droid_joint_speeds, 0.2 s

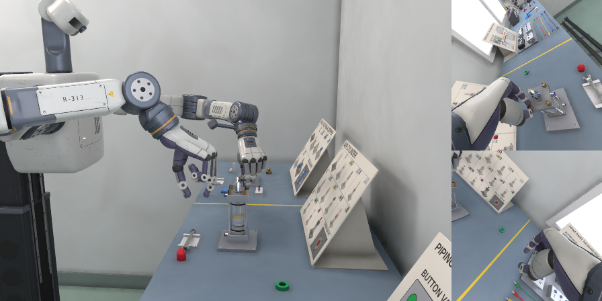R joints 129 83 -122 117 82 -61 26, 500 -370 273, 0 0 -100, 98 17 0, 12, tips 15 28 124, 16 66 126, 7 44 74, -10 40 66, -22 39 60. L joints 81 30 -84 85 96 -57 -23, 584 21 175, 0 0 -100, -27 96 0, 0, tips 15 -37 124, 16 -57 125, 7 -44 64, -10 -41 57, -21 -40 52. Torso joints 711. Base. Camera 629 -1146 517, -9 98 -20, 100 9 -1

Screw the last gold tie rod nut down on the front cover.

[0.01, 0.00, 0.00, 0.00, 0.00, -0.01, 0.00, 0.88, 0.000, 0.000, 0.000, 0.000, 0.000, 0.000, 0.000, 0.000, 0.000, 0.000, 0.000, 0.000, 0.000, 0.000, 0.000, -0.04, -0.35, 0.17, -0.75, 0.77, -0.79, -1.88, 1.00, 0.000, 0.000, 0.000, 0.000, 0.000, 0.000, 0.000, -0.005, -0.004, -0.005, -0.004, -0.004, 0.000, 0.000, 0.000, -0.003, 0.000, 0.000, 0.00]
